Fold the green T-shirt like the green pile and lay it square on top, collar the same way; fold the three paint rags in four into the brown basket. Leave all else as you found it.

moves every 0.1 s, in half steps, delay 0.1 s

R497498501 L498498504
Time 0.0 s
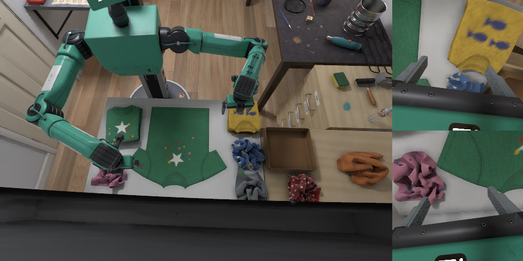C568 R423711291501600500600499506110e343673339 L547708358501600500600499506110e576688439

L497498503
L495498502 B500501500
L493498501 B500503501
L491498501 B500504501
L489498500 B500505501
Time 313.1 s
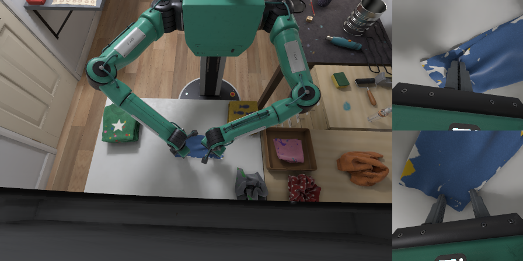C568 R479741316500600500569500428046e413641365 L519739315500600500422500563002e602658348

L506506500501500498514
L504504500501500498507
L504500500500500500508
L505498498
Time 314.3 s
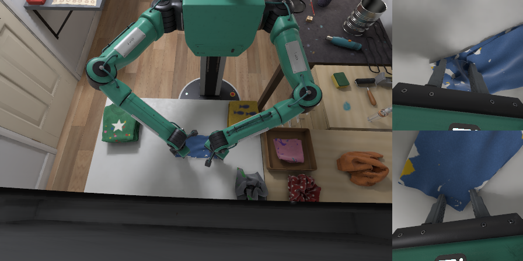C568 R479741316500600500569500428046e413641365 L523741313500600501422500563042e604659349

R501498503 L505496498
R501492503 L503490499
R499482502 L502482501
R500466500 L501468503e504478500
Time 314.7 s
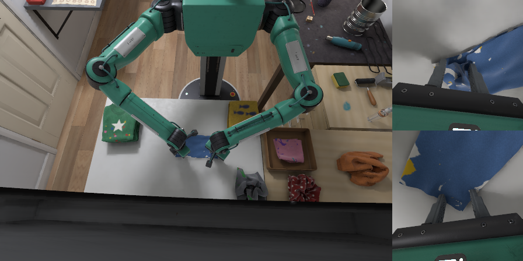C568 R479739316500600500569500428046e412640365 L524739312500600501422500563042e605658349

R502454501 L501456503
R502450501 L501450503
R501452503e501474503 L501452503
R501470503 L502468501
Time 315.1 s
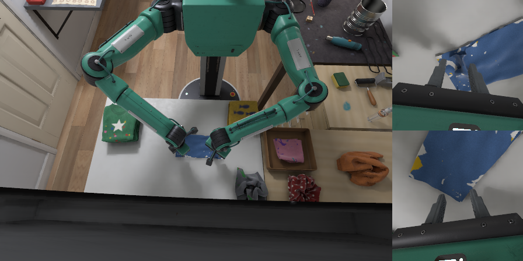C568 R479731316500600500569500428046e411636366 L524731312500600501422500563042e606653348

R502488501
hold
hold
hold
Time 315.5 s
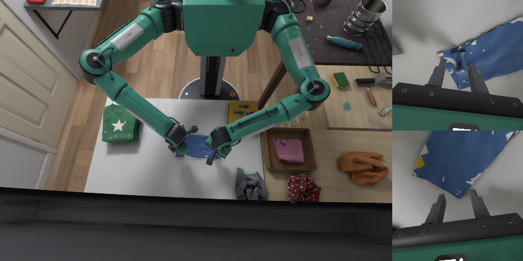C568 R479728316500600500569500428046e411634367 L524728312500600501422500563042e607651348

hold
hold
R501498503
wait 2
R489492500499502502500 L493498508497494501505
R477488497499504502504 L482498512497486501500
R466482495500506500500 L471498518500478500500
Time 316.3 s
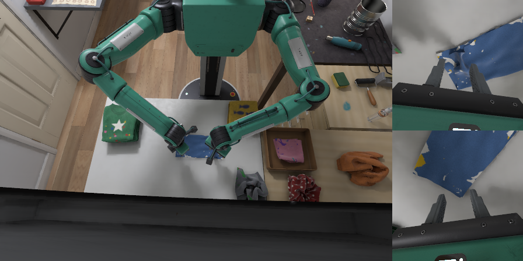C568 R477728316499600500569500427047e410633367 L523728313500600500420500561047e606651348

R455478493500506500500 L465498522500474500504
R454476492500506500500 L462498523500470500500
R457478493500508500500 L465498522500470500500
R462480493500508500500 L468498521500470500500
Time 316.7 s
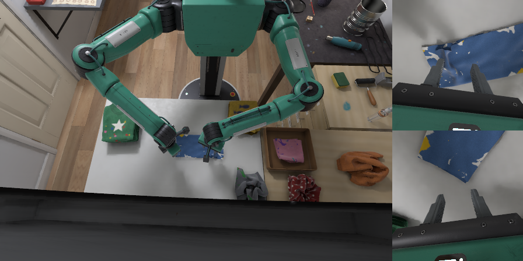C568 R468723314500600500565500424050e405632371 L515728317500600500410500543051e601652348

R464480492499508502503 L468500521499470502500e473502498
R466480493499508502500 L466504521499470502500e467502497
R470480494500508500496 L468508521500470500504
R472480495500510500500 L471514518500468500500
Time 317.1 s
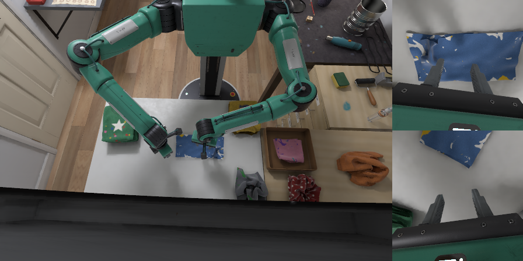C568 R460720312500600500561500420053e401631375 L508729321500600500402500522052e595652347

R476482495500510500500 L476520516500470500497
R482484497500510500500 L487530510500478500500
R487486501499510502500e498490504 L495536507500486500500
R493488501499510502500 L501534503500492500500
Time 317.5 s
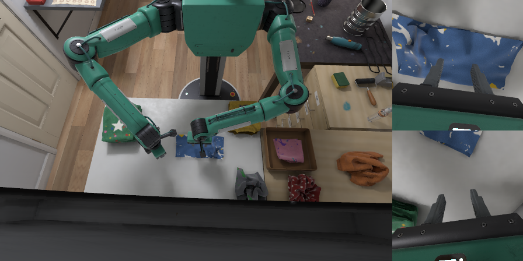C568 R455717311500600500554500416047e398630378 L503735323500600500400500503052e590656347

R497490501 L502524501
R499496502500502500500 L502512501
R501498503 L501502503
hold
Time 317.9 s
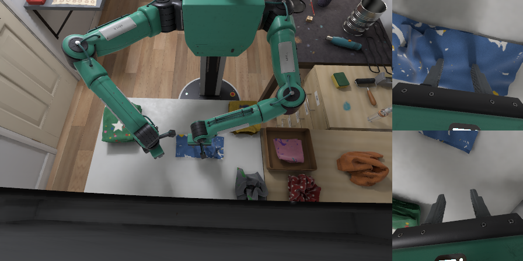C568 R454715310500600500551500414047e398628378 L503739323500600500400500501052e589659347

hold
L506500500
L509502499
L509502499
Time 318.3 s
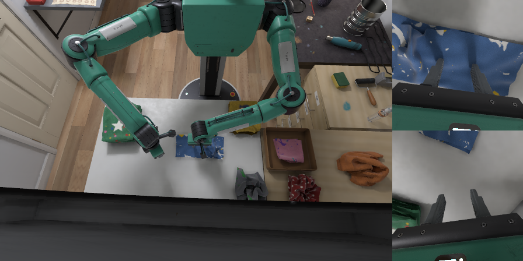C568 R454715311500600500551500414047e398628378 L503740323500600500400500501052e590659347

hold
hold
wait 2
L501502503
L501504503
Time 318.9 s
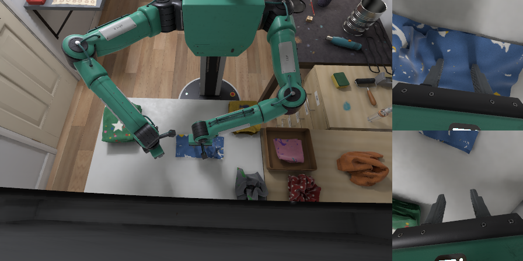C568 R454715311500600500551500414047e398628378 L504740323500600500400500501052e590659348

L502504501
L502504501
L501504503
L501504503
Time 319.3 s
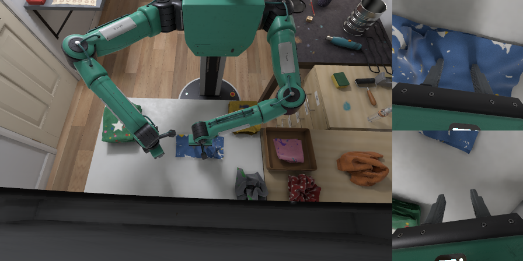C568 R454715311500600500551500414047e398628378 L504741323500600500400500501052e590660348

L501506503
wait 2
L501504503499500502490
L501504503499500502490
hold
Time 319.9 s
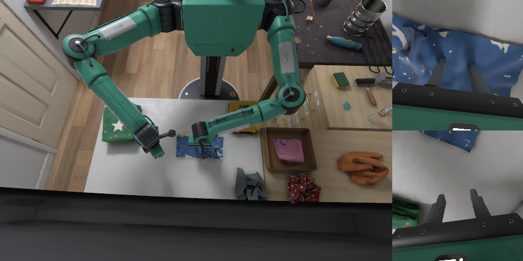C568 R454715311500600500551500414047e398629378 L504741323500600499400500501042e590660348

hold
L503504503500500500493
hold
hold
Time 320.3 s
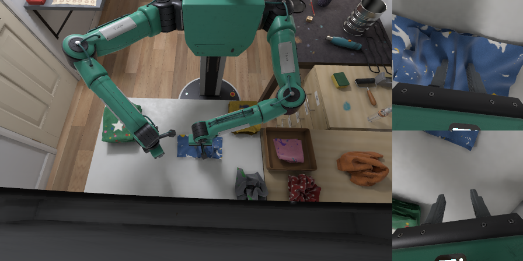C568 R454715311500600500551500414047e398629378 L504741323500600499400500501035e590660348

hold
L501504503500500500492
hold
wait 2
L503506503499500502492
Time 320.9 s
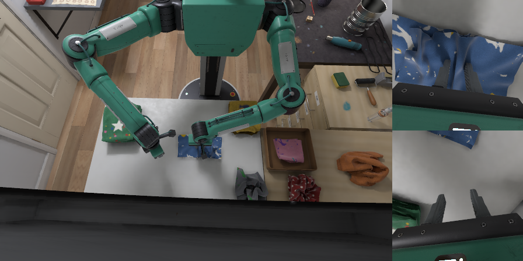C568 R454715311500600500551500414047e398629378 L504741323500600499400500501027e590660348

hold
L504504502
L502504501502500501503
L501504503502500501493
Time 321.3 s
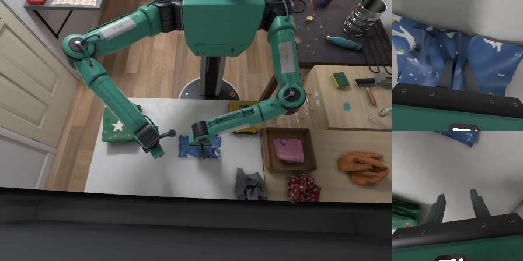C568 R454715311500600500551500414047e398629378 L504741323500600499400500501020e590660348

L503506503500500500490
hold
L503504503
L503504503500500500495
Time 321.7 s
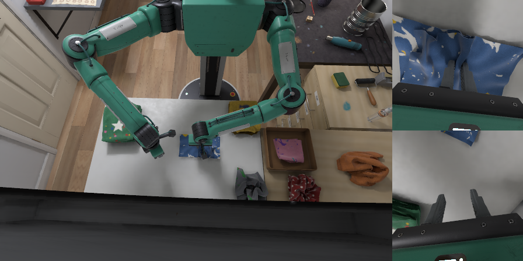C568 R454715311500600500551500414047e398629378 L504741323500600499400500501013e590660348

hold
hold
hold
L502504501500500500495
hold
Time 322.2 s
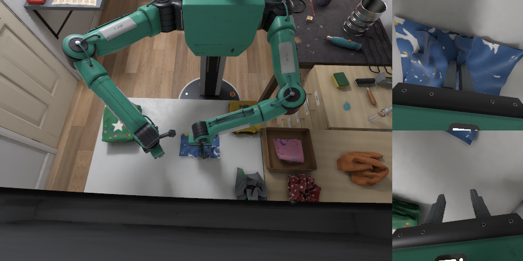C568 R454715311500600500551500414047e398629378 L504741323500600499400500501006e590660348

hold
hold
L501506503
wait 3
L501488503
L503476503
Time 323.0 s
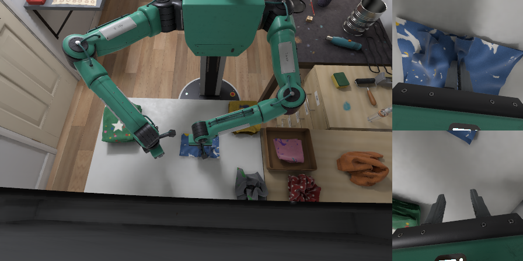C568 R454715311500600500551500414047e398629378 L504741323500600499400500500003e590660348

L504462502502502501500
L504448502
L503442503
L503442503
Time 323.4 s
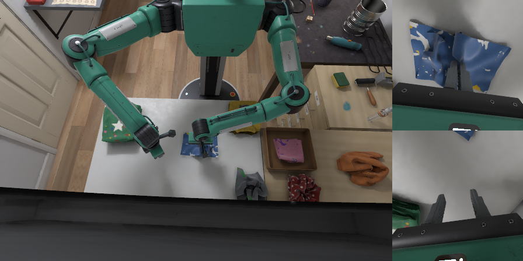C568 R454715311499600500551500414047e398628378 L504732323500600500400500501003e592657347

L504442502500502500500e501470498
L506444500e501466498
L508444501
L511444500
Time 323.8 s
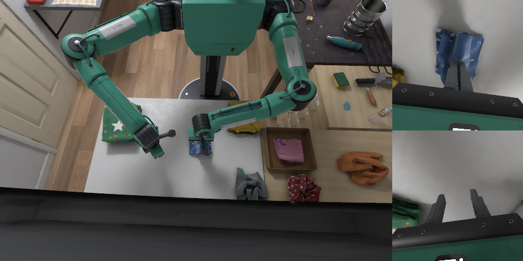C568 R454715311499600500551500414047e398628378 L505720323500600500400500502003e593650347

L515444500
L518446499
L524448499500502500500
L531452498
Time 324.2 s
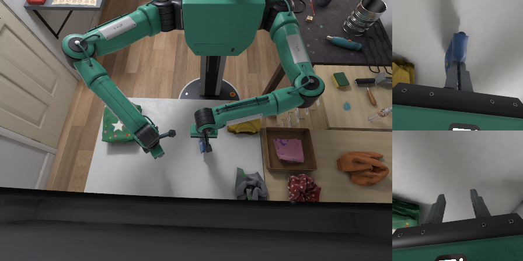C568 R454715311500600500551500414047e398628378 L508709323500600500400500502003e597644347

L538458498e528474505
L544464499
L548470500
L552474500
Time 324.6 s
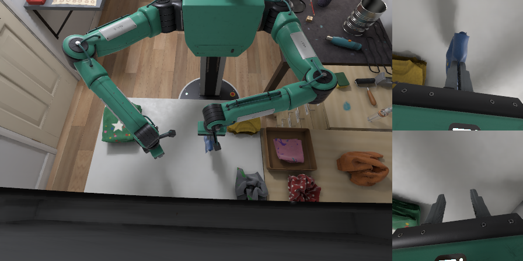C568 R454715311500600500551500414047e397629378 L516701322500600500400500503003e604639348

L555480499501502498500
L553484498
L541488500
L530492500
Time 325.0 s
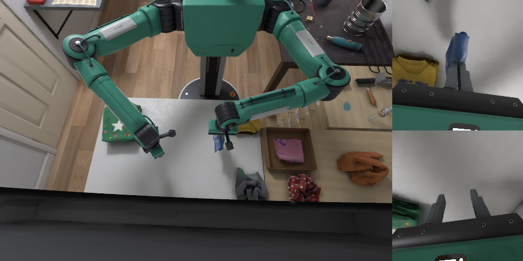C568 R454715311500600500551500414047e397629378 L527697321500600500400500504003e614637350

L517496501
hold
hold
L501498503
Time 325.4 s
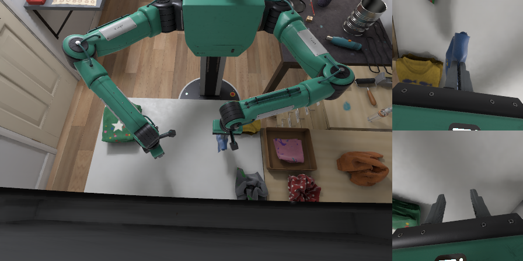C568 R454715311499600500551500414047e397629378 L530696321500600500400500504003e617637351

hold
hold
hold
hold
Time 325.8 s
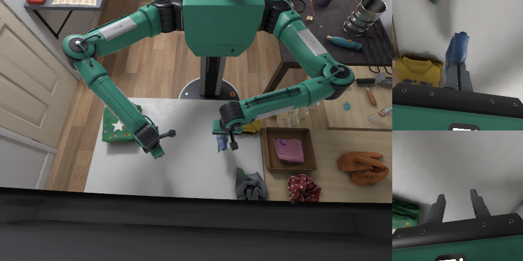C568 R454715311499600500551500414047e397629378 L530696321500600500400500504003e617637351

hold
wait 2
R512496503500496500500 L514496502499500502500
R523494501500492500500 L528494501e523496507
R535492499500488500500 L543494500497500501500e532492511
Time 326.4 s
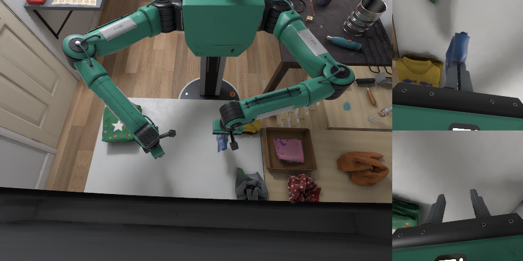C568 R455715311500600500552500415047e398629378 L530696321500600500400500504003e618637352

R542490498500486500500 L552494500496500500500
R546490497500484500500 L556494501
R549490496500482500500 L556494501497500501500
R547492496498482499500 L555496499496500500500
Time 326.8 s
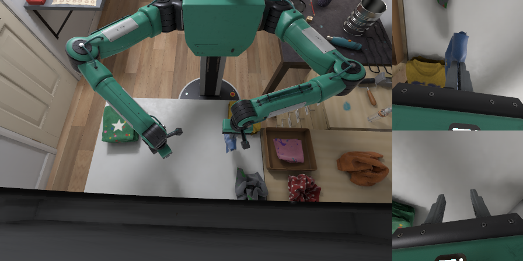C568 R463714310500600500561500420047e402628374 L540695321500600498400500504003e627635355

R545492495498484499500 L555496499
R547492496500484500500 L555496499496500498500
R547492496500484500500 L554496500e544496525
R547494496500482500500 L554498500496500500500
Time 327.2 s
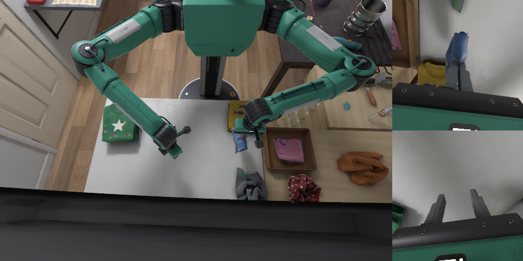C568 R473713309500600500570500429047e408628370 L552695320500600495400500504003e637636360

R547494496500482500500e538498477 L555498499
R547494496500484500500e540496477 L555498499496500500500
R548494494500484500500 L555498499
R548496494500482500500 L553498498496500500500
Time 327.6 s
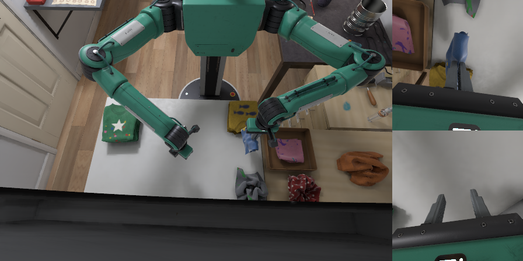C568 R483712307500600500579500438047e416627365 L564695319499600492400500504003e647636366

R546496493498482499500 L553500498495500502500
R546496493498482499500 L552502500495500502500
R546494493500482500500 L552502500495500502500
R546494493500482500500 L553502498495500502500
